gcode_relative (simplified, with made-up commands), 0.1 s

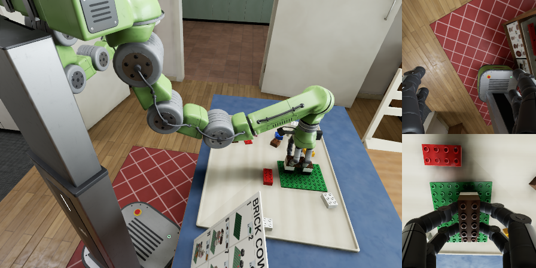R 407 -571 937, 1 -1 -100, 86 50 0, 25, tips 19 -20 145, 18 21 145, -18 20 146, -18 -20 146. L 489 361 996, 0 0 -100, 0 -100 0, 126, tips 18 74 147, 18 -74 147, -18 -74 147, -18 74 147. Base. Camera -299 -654 1580, 62 44 -65, 59 -81 1

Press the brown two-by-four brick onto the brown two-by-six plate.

T1 G91 G1 X1.2 Y-0.5 Z3.0 A0.0 B0.0 C0.0 S12.0
T1 M100 (thumb) 0.0 -9.1 3.0
T1 M100 (index) 0.0 13.2 5.1
T1 M100 (middle) 0.0 13.1 5.1
T1 M100 (ring) 0.0 -13.1 5.1
T2 G91 G1 X0.2 Y-0.6 Z0.1
